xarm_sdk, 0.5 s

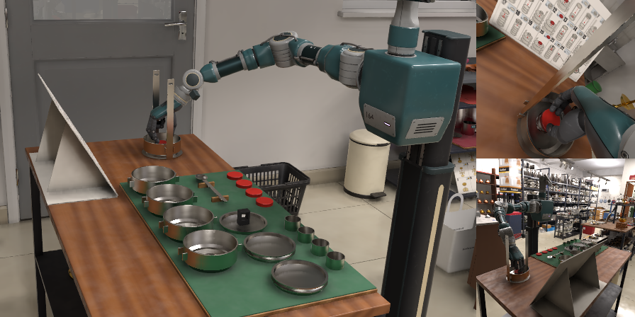R 482 -620 52, 0 2 -100, 99 -13 0, 22, tips 15 27 124, 24 64 125, 6 64 125, -10 40 66, -21 39 59. Base. Camera 1128 1318 737, -41 -85 -34, -91 41 5
arm.set_servo_cartesian([482.2, -619.7, 52.2, 179.9, -1.0, 82.4])
arm.set_gripper_position(195)
arm.move_thumb(14.7, 27.3, 124.4)
arm.move_index(23.8, 64.5, 125.0)
arm.move_middle(6.4, 64.3, 124.8)
arm.move_ring(-9.9, 40.5, 65.6)
arm.move_little(-21.0, 38.7, 59.3)
base.move(0.0, 0.0, 0.0)

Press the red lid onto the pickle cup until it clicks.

arm.set_servo_cartesian([481.6, -620.1, 73.9, 180.5, -0.9, 82.7])
arm.set_gripper_position(413)
arm.move_thumb(15.4, 17.3, 124.4)
arm.move_index(22.9, 78.1, 125.2)
arm.move_middle(7.1, 78.9, 125.9)
arm.move_ring(-10.0, 40.6, 65.7)
arm.move_little(-21.5, 38.7, 59.1)
base.move(0.1, -0.1, 0.0)
